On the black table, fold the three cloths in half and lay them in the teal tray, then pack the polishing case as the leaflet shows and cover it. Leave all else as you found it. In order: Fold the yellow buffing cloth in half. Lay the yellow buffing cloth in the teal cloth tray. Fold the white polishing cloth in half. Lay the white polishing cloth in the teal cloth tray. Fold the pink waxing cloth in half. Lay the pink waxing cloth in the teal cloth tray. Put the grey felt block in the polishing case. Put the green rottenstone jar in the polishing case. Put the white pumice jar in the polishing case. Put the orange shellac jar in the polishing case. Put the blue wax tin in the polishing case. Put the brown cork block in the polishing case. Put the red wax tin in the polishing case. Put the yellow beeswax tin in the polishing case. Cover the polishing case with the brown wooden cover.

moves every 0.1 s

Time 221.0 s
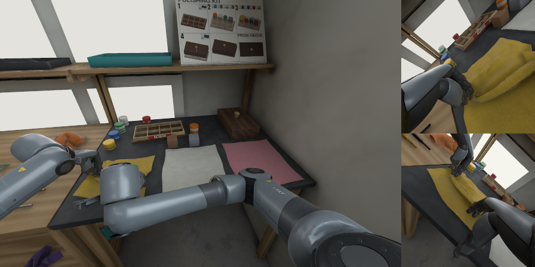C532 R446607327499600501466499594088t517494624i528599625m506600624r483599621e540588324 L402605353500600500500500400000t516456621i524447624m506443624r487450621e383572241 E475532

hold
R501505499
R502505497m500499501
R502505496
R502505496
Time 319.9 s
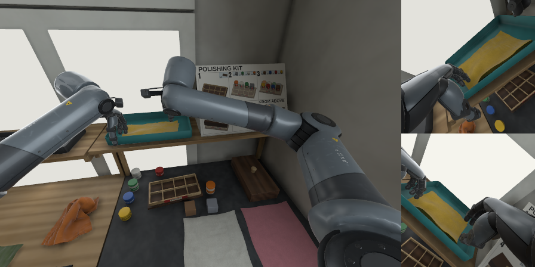C532 R471556381492597523466476591031t517523624i526570624m506571624r485571621e569547329 L425572369501600493514493401070t517497623i528410625m506410625r484410621e400557268 E475532

L500477496503500501500
L501478492507500501500
L501480488511500501500
L502484486512500502500
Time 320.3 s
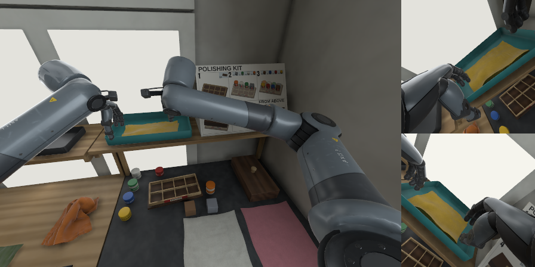C532 R471556381492597523466476591031t517523624i526570624m506571624r485571621e569547329 L426564366499600505514505401070t517497623i528410625m506410625r484410621e396556265 E475532

L502487486511500502500
L502492492507500501500
hold
hold
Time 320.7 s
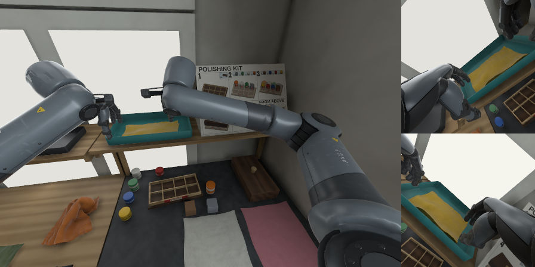C532 R471556381492597523466476591031t517523624i526570624m506571624r485571621e569547330 L426561364498599514514514402070t517497623i528410625m506410625r484410621e392558261 E475532

hold
L494500499501503499500
L489500498504506499500
L485501497506509499500
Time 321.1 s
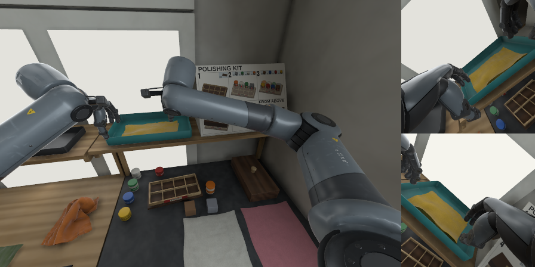C532 R471556381492597523466476591031t517523624i526570624m506571624r485571621e569547329 L423561363500599517508517402070t517497623i528410625m506410625r484410621e391559259 E475532

L482502498506510499500
L481501498506511499500e488506481
L481502498507512498500
L480502498507513498500
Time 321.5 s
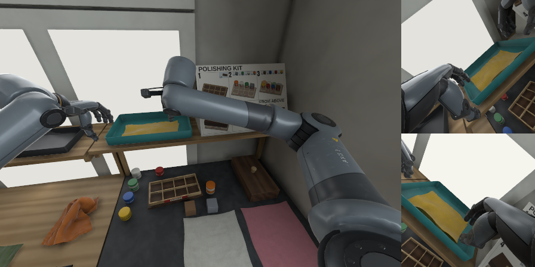C532 R471556381492597523466476591031t517523624i526570624m506571624r485571621e569547329 L416562363505596526492527404070t517497623i528410625m506410625r484410621e386562251 E475532

L478502498508513498500
L478501498508513498500
L477502498508513499500
L478502499507512499500
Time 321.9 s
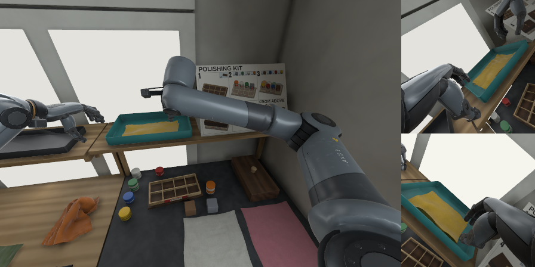C532 R472556381492597523466476591031t517523624i526570624m506571624r485571621e569547329 L407562363513593536474538411070t517497623i528410625m506410625r484410621e383566245 E475532

L480502499507512498500
L482501499507511498500
L483502499506510499500
L484501499505509499500
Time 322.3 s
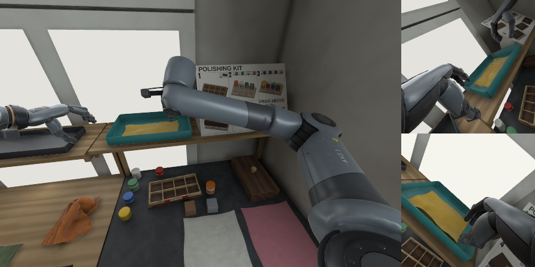C532 R472556381492597523466476591031t517523624i526570624m506571624r485571621e569547329 L399563363522588541462547420070t517497623i528410625m506410625r484410621e383568243 E475532

L487501499504508499500
L493501499503505500500
hold
L500500500
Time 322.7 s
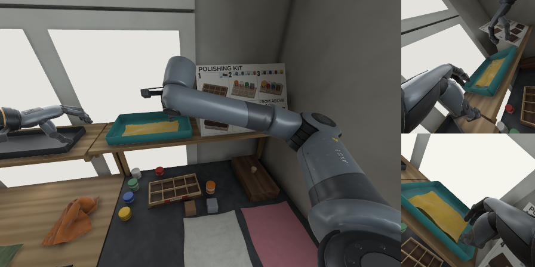C532 R472556381492597523466476591031t517523624i526570624m506571624r485571621e569547329 L396563362525587543457550425070t517497623i528410625m506410625r484410621e384569244 E475532

hold
R500500498t500498500i500502500m500502500r500502500 L501500499500499500500t500495500i500503500m500503500r500503500
R501502491500499500500t500492500i501508500m500508500r499508500 L506500492499496500500t500493500i500505500m500505500r500505500
R503504482500497500500t500488500i501512500m500512500r499511500 L511501484497493501500i500505500m500505500
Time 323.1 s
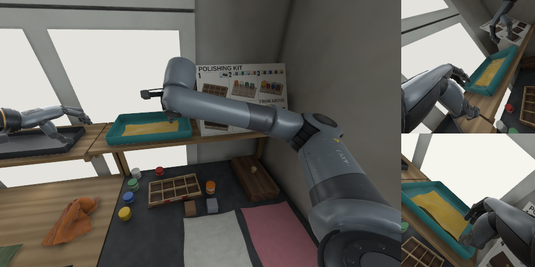C532 R472556378491597523465476591041t517518624i526576624m506576624r485576621e570547329 L398563360523587543460549422061t517492623i527414625m506414625r484414621e383570242 E475532

R504506475500496500500 L515501478497491502500t500498500i500501500m500501500r500504500e489498473
R505507472500495500500 L517502476497491502500t500492500i500503500m500502500
R504509471500495501500 L519504475497490501500t500499500m500502500
R504512472500495501500 L520507475496489501500t500495500i500504500
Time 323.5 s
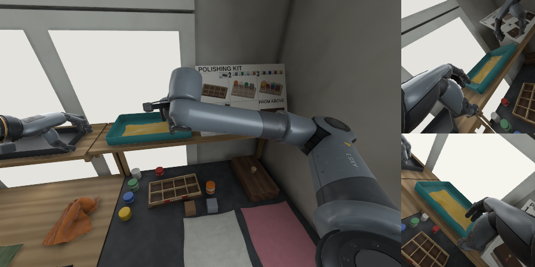C532 R473560367489597523459475588055t517511624i527583624m506583624r484582621e576548327 L405565350514590542471544415054t517487623i527417625m506416625r484417621e379570231 E475532

R503514473500494500500 L520509475496488501500t500503500i500501500
R503516474500494500500 L520510475496488501500
R502518477500494500500 L520511476496488501500i500499500
R501519482500494500500e512503494 L519513478496487500500
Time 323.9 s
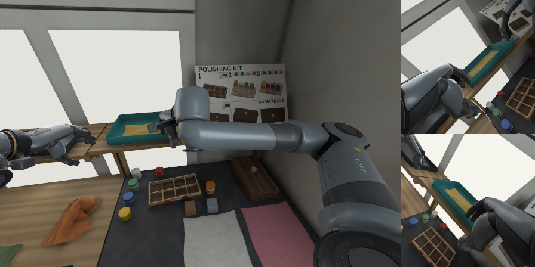C532 R474567357487597522451474583055t517511624i527583624m506583624r484582621e582551324 L413569339505592539487539409056t517489623i527417625m506417625r484417621e377570222 E475532

R499521489500493500500 L518515481497487500500
R498523494500493500500 L518517483497487500500
R498526496500493500500 L518521483497487499500
R498528496499493500500 L517524483497487499500
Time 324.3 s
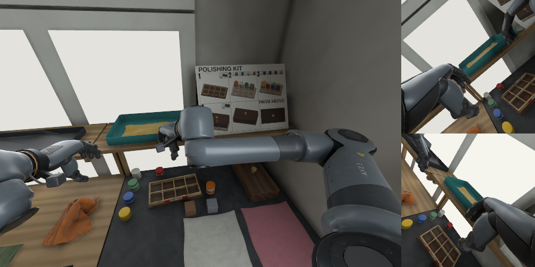C532 R474578354485597521443474578055t517511624i527583624m506583624r484582621e585554322 L420578331499594535506535407056t517489623i527417625m506417625r484417621e378574219 E475532

R498530496499493500500 L517527484497487500500
R498532496500493500500 L517529485497487500500
R498534497500493500500 L516532485497488499500
R498536497500493500500 L515535486497488499500
